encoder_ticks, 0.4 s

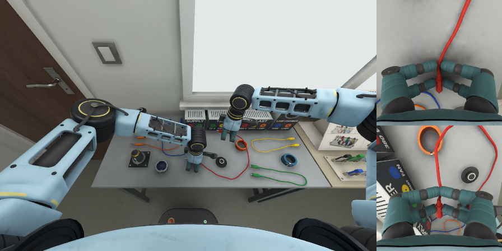R joints 100 46 -113 106 92 -72 -105, 456 -181 101, 0 0 -100, -96 28 0, 0, tips 19 -4 107, 19 7 107, -19 11 107, -19 -11 107. L joints 82 7 -114 94 79 -66 76, 368 -32 -9, 0 0 -100, -97 26 0, 4, tips 19 10 108, 19 -11 108, -19 -13 108, -19 13 108. Torso joints 680. Base. Head 0 52. Camera 127 -1 593, 62 0 -79, 0 -100 0
3183,2566,759,3252,3098,1224,850,0,19,-4,107,19,7,107,-19,11,107,-19,-11,107,2981,2131,756,3119,2949,1291,2912,4,19,10,108,19,-11,108,-19,-13,108,-19,13,108,680,0,0,2048,2047,2639

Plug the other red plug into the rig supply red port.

3183,2565,760,3250,3099,1223,848,0,19,8,95,19,-12,88,-19,-9,89,-19,8,89,2976,2129,752,3112,2947,1295,2909,0,19,4,109,19,-10,109,-19,-14,109,-19,14,109,679,0,0,2048,2045,2638
